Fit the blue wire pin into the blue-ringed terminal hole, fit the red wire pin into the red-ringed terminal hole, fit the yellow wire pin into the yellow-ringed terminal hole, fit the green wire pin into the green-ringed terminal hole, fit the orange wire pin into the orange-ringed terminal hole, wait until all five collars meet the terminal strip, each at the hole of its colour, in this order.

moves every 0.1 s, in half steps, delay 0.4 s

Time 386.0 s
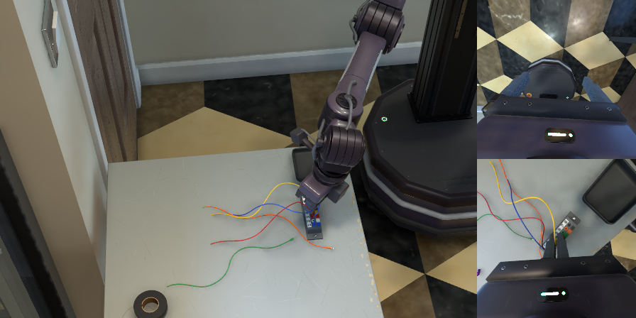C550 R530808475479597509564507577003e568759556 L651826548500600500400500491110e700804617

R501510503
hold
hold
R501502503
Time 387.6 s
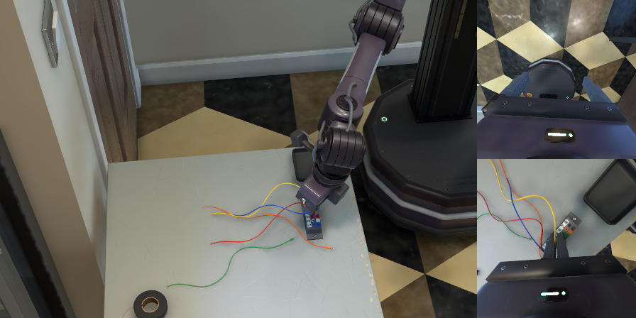C550 R530809475478597509563507577015e568760557 L651826548500600500400500491110e700804617

hold
hold
R504476501497498503500
R504456499494492506500
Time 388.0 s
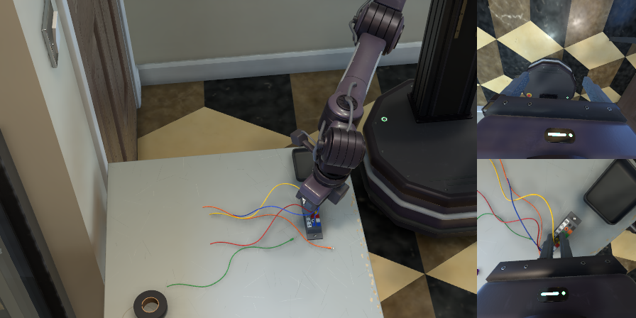C550 R529809475478597509563507577012e568760557 L651826548500600500400500491110e700804617

R503450497490484512500
R501450496486478517500e493524517
R499450497485476521500
R497450497483476520500
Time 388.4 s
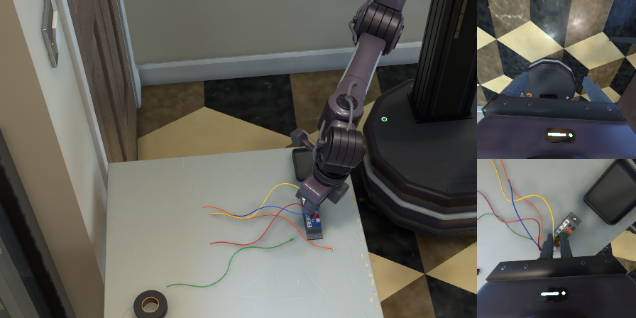C550 R529806475477597507562509578012e567761558 L651826548500600500400500491110e700804617

R496454492484476518500
R495456490486476519500
R492462485487476521500
R492468479490474520500
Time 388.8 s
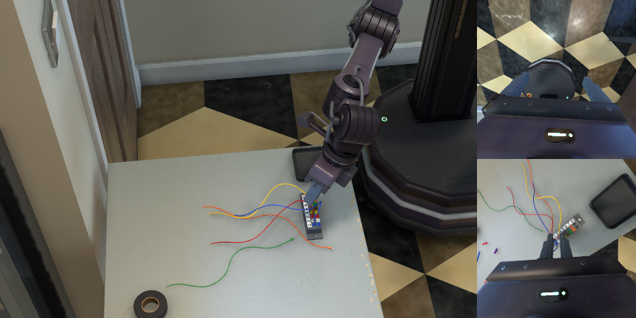C550 R529795473464593492546525585012e566768563 L651826548500600500400500490110e700804617

R489474469497472518500
R485482462503472518500
R481492461507472519500
R483502461507470519500
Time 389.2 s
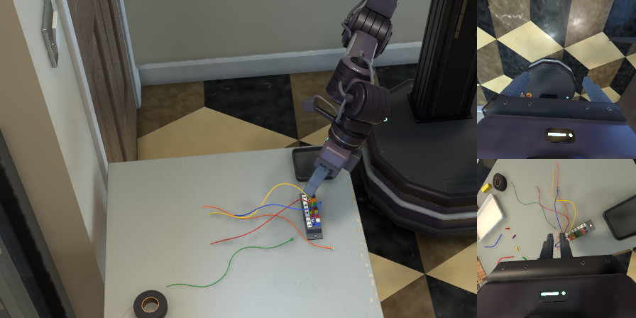C550 R528787470454585475524540589012e562770566 L651826548500600500400500491110e700804617

R485514466510470514500
R487522473516472509500
R491530481519474506500
R497536484522474505500
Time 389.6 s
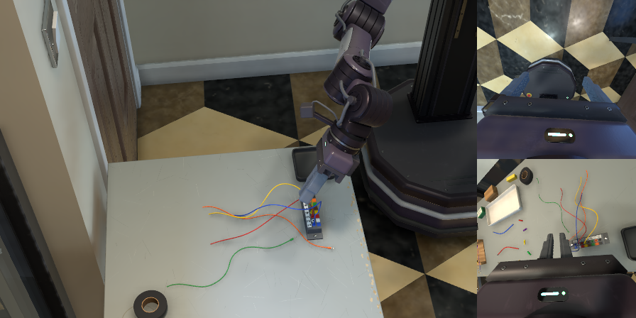C550 R524784461449579466498538592012e558763565 L651826548500600500400500490110e700804617

R499542489522474503500
R500546494522474503500
R502548494522472503500
R501544498522474503500e535454467
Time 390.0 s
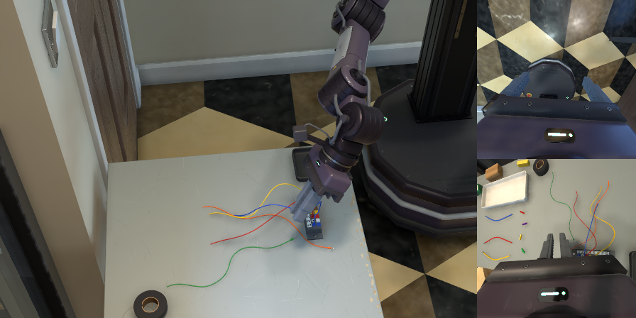C550 R521791455451580466476525594012e559756560 L651826548500600500400500491110e700804617

R498538512518480503500e521472481
R495532528512484502500e497500501
R493524537506492500500e475524519
R494514540502498501500
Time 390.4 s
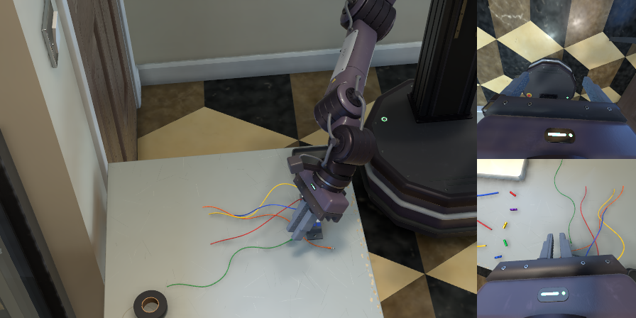C550 R520802452456585471457508590012e564748554 L651826548500600500400500491110e700804617

R497504529
hold
hold
hold
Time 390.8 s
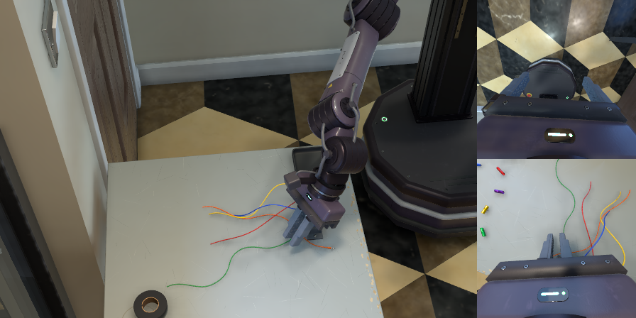C550 R519808457457587474449500586012e560752558 L651826548500600500400500491110e700804617

hold
hold
R503510505500500500503
R503522505
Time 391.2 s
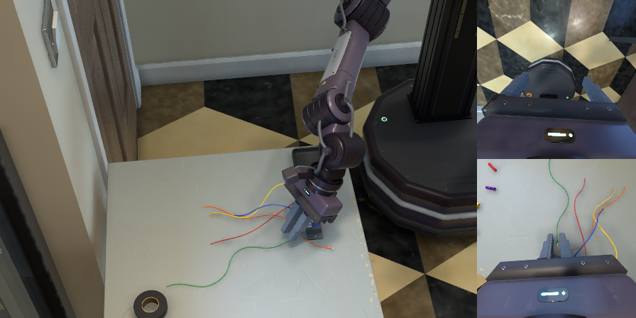C550 R518809459457586474448500586012e559753559 L651826548500600500400500490110e700804617

R503524505
R501516503
R503506503500500500503
hold
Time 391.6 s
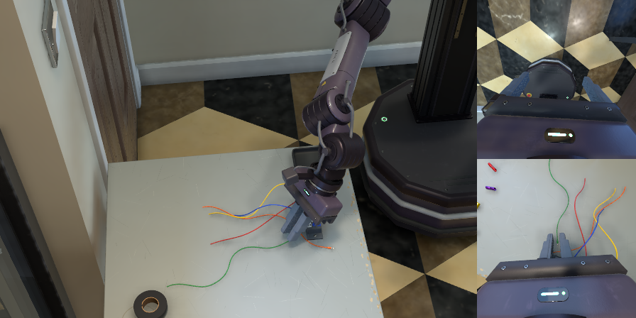C550 R518811460457587474449500586012e559754559 L651826548500600500400500491110e700804617

R503500505
hold
hold
hold
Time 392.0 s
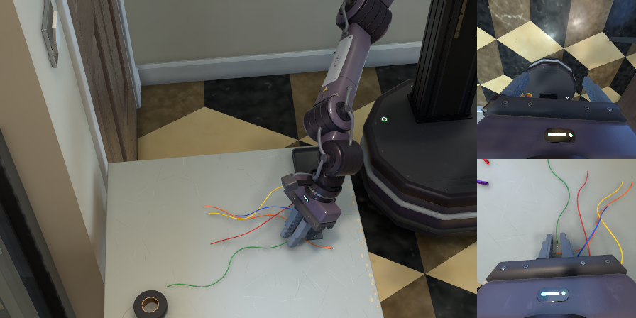C550 R518814459457587474449500586015e560754559 L651826548500600500400500491110e700804617

R503500505500500500497
hold
hold
hold
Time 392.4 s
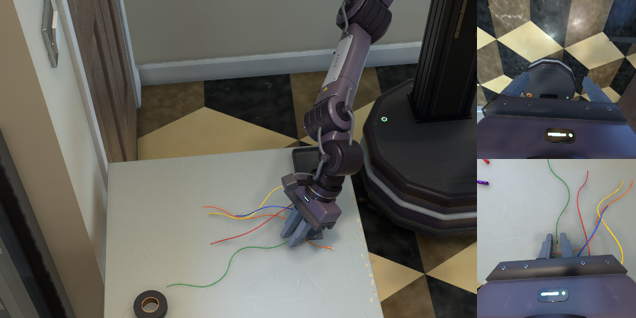C550 R518814459457587474449500586015e560754559 L651826548500600500400500491110e700804617

R503500505500500500497
hold
R503500505500500500497
hold
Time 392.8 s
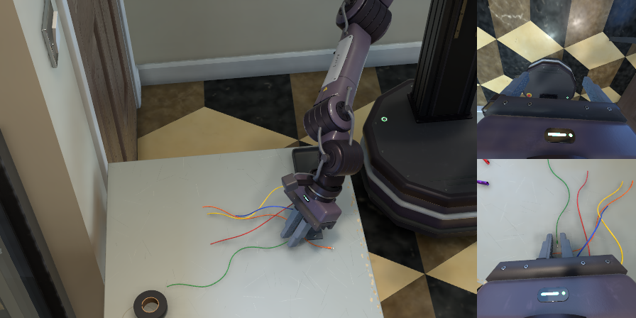C550 R518814460457586474449500586012e560754559 L651826548500600500400500490110e700804617

R503500503500500500497
hold
hold
R501500504500500500506
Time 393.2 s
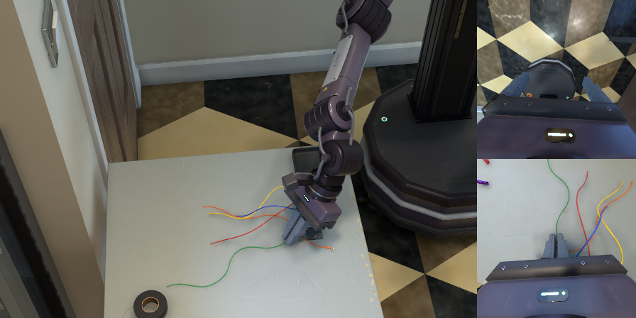C550 R518814460457586474449500586004e560755559 L651826548500600500400500490110e700804617

hold
hold
hold
hold
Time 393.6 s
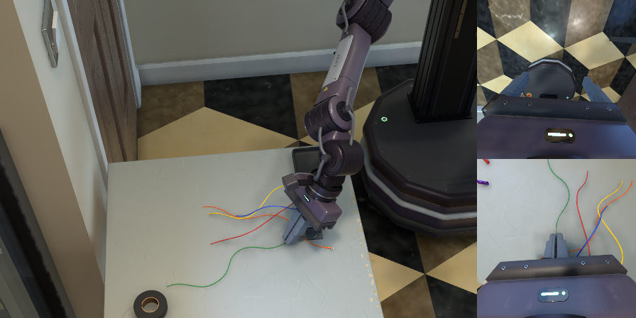C550 R518814460457586474449500586002e560754559 L651826548500600500400500491110e700804617

hold
hold
hold
hold
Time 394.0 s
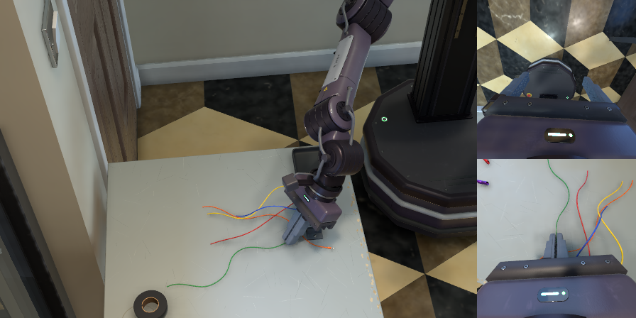C550 R518814460457586474449500586002e560754559 L651826548500600500400500490110e700804617

hold
hold
R501472503499504502500
R501442504498508506500
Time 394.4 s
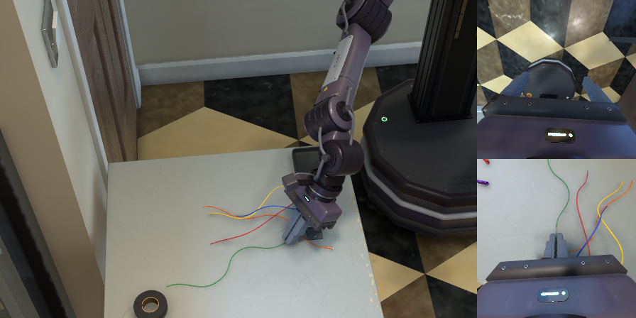C550 R518814460457586474449500586003e560754559 L651826548500600500400500491110e700804617

R501414504497512510500
R499402510496516511500
R499404531496520513500
R499422556495522515500
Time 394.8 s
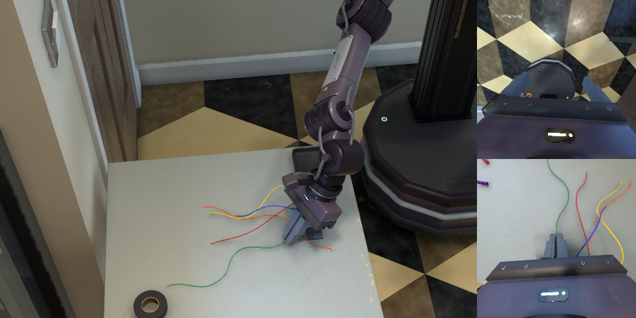C550 R518810459455586475450500587003e559754559 L651826548500600500400500491110e700804617

R500454582495520515500
R501484599496520513500e491566543
R499510604496520513500e500574546
R499530596498522514500e504574549
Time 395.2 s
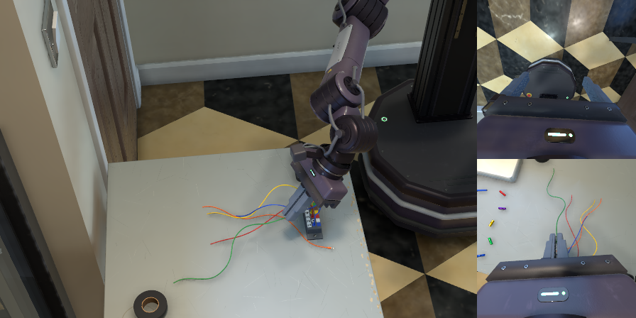C550 R518791464445580478462499592003e556755562 L651826548500600500400500490110e700804617

R501562565498522514500e490544545
R504584526498520514500
R506578495499514510506
R510556476498508506500
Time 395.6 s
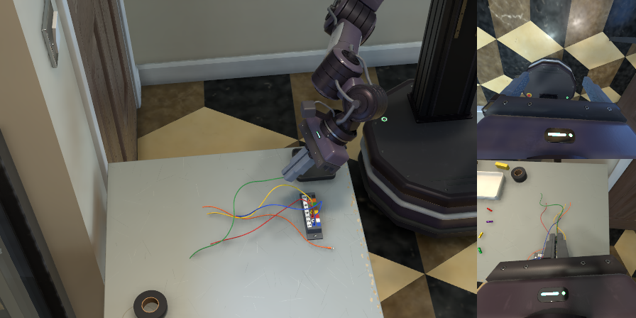C550 R517788484434573484476500597003e555772573 L651826548500600500400500490110e700804617

R512534474497504503500
R514522483
R515512492
R515504500
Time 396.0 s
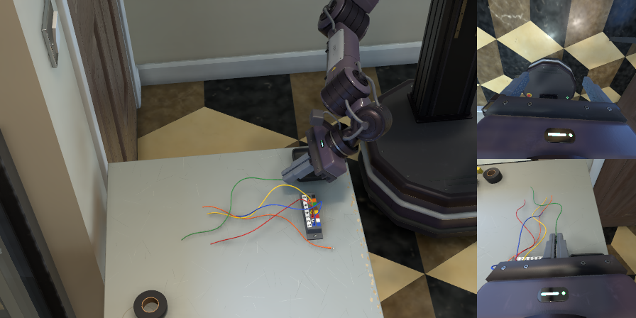C550 R518805488426566493489499599003e552770575 L651826548500600500400500491110e700804617

R514500502
R511498504
R511492504
R511488504501500498500
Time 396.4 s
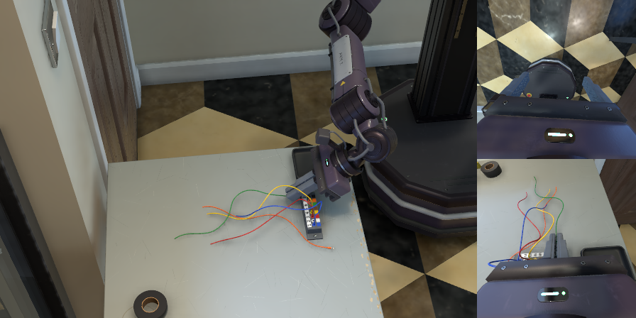C550 R520809484425565493490500600003e553769573 L651826548500600500400500491110e700804617

R511490504502500488500
R508494502501500475500
R506498502503500471500
R503500503503500471506
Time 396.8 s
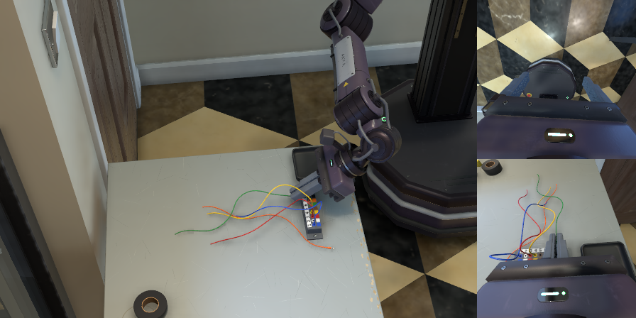C550 R522809484425566493490500600003e554770573 L651826548500600500400500491110e700804617

R503500503503500471500
R505500504503500471500
R506498502502500473500e514484475
R506498502503500476500
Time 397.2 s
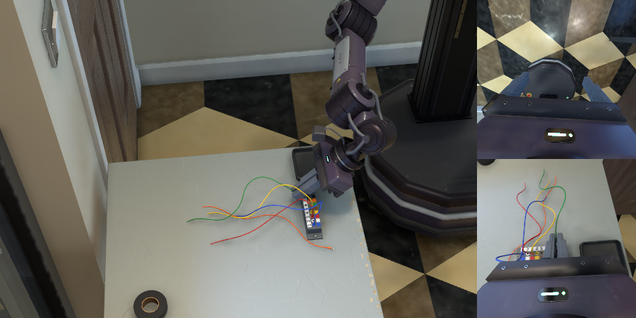C550 R523808484437578494490500600003e558772571 L651826548500600500400500490110e700804617

R508492502503500484500
R511490505
R509490505
R505494504500500500500
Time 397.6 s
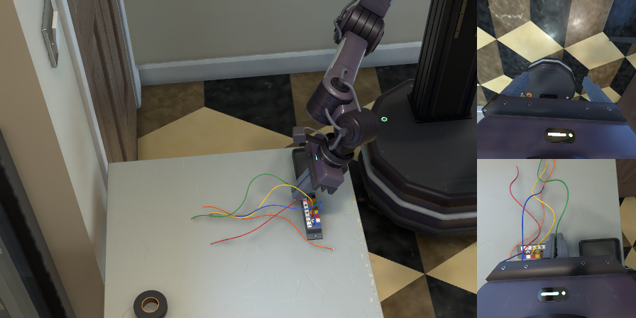C550 R523809484455589495490500600003e561770567 L651826548500600500400500490110e700804617

hold
hold
hold
R499486502
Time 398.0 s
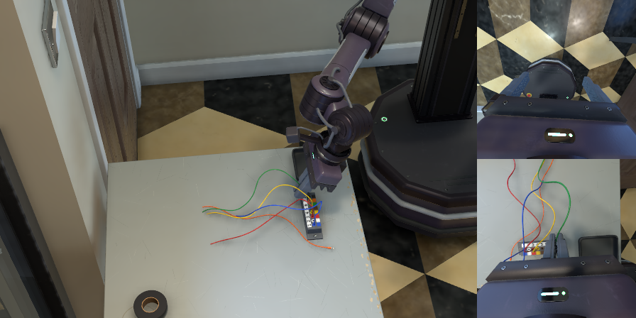C550 R524808484459591496490500600003e562770566 L651826548500600500400500490110e700804617

R500476500
R511476491
R522484482
R523496480
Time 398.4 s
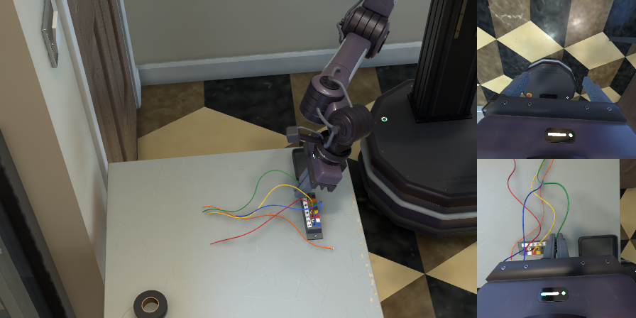C550 R524808484459591496490500600003e562770566 L651826548500600500400500491110e700804617

R520504483
R511504493
hold
hold
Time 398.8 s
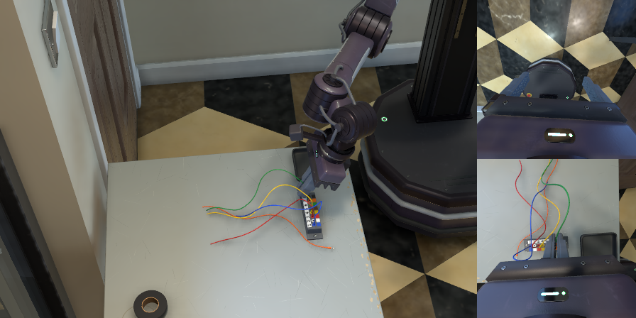C550 R527804481459591496490500600003e564767563 L651826548500600500400500491110e700804617

hold
hold
R503500503499500502504
R503504503
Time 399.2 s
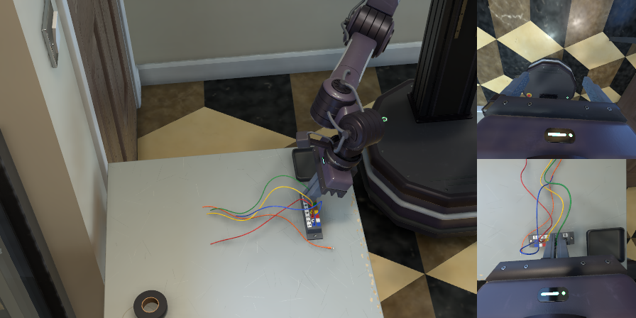C550 R528805479459591496490500600003e564766562 L651826548500600500400500491110e700804617

R501504503
R501504503
R503504503
R503506503
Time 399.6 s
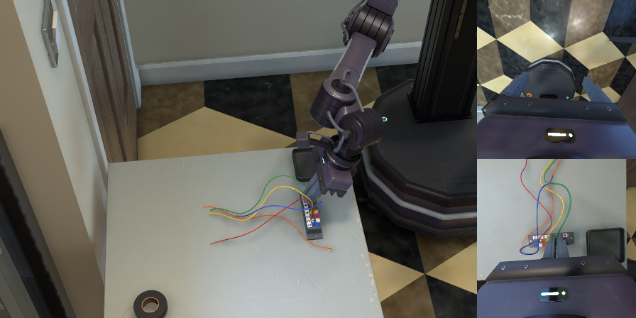C550 R528806479459591496490500600003e564767563 L651826548500600500400500491110e700804617

R503508503
R503508503
hold
hold
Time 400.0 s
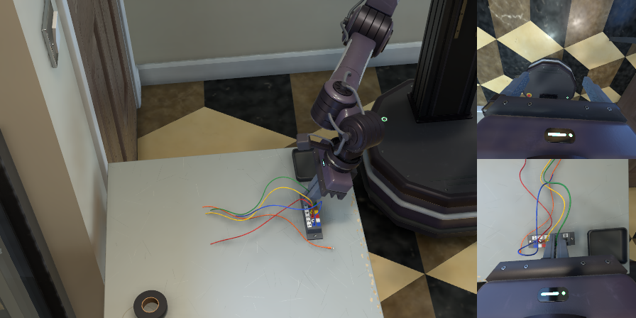C550 R528807479459591496490500600003e563767563 L651826548500600500400500491110e700804617

hold
hold
R503506503
R503510503
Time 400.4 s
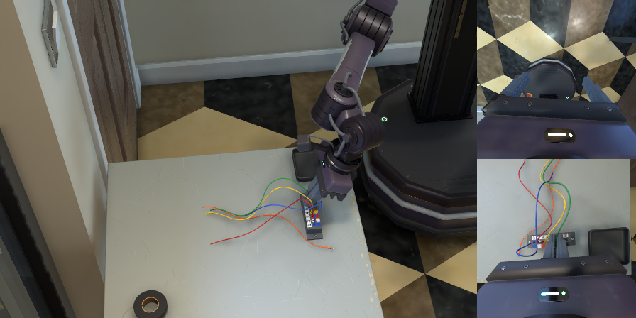C550 R528808479458591496490500600003e563767563 L651826548500600500400500490110e700804617

hold
hold
hold
R503502503
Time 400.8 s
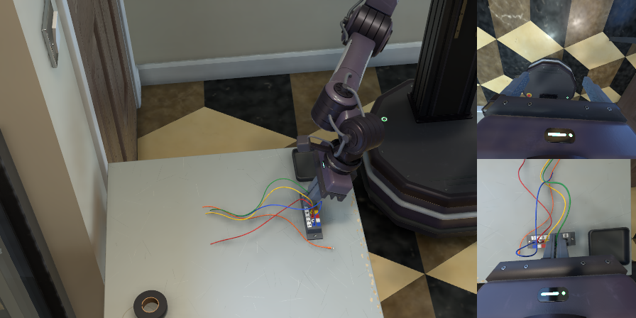C550 R528809479458591496490500600003e563767563 L651826548500600500400500491110e700804617

R503498503
R503496503
hold
hold
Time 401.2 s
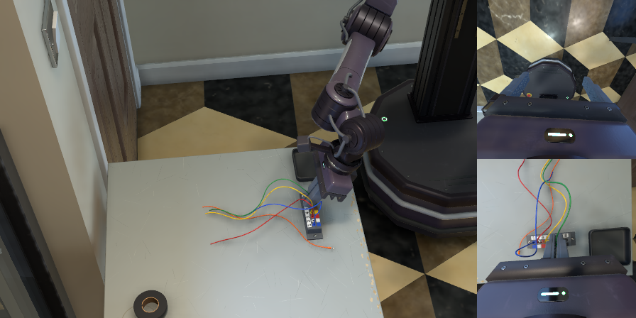C550 R528809479458591496490500600003e563767563 L651826548500600500400500491110e700804617

R503496503500500500514
R503496503500500500509
hold
hold
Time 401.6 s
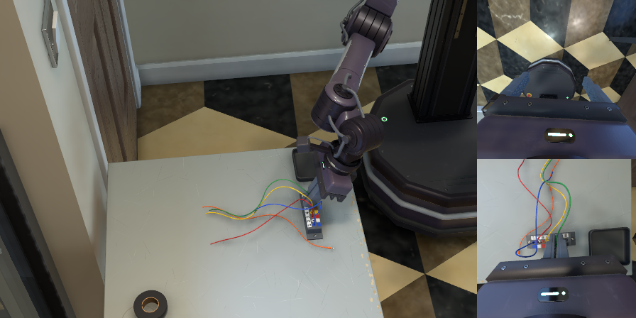C550 R528809479459591496490500600003e563767563 L651826548500600500400500491110e700804617

hold
hold
hold
hold
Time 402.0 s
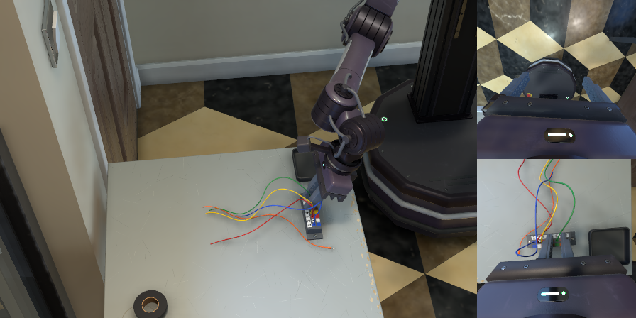C550 R528808479459591496490500600017e563767563 L651826548500600500400500490110e700804617

R503492505
R506470502500498500500
R509444499499494502500
R510418488497488503500
